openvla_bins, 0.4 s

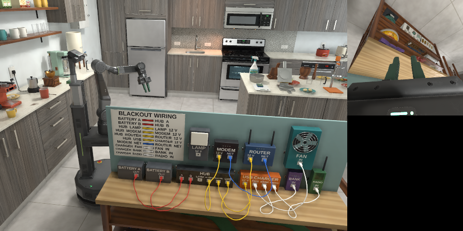R -232 -220 2330, 30 95 -1, 78 -24 58, 25. Base. Camera 983, 2 -92 -40

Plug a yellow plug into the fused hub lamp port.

128 128 128 128 128 128 58 146 143 118
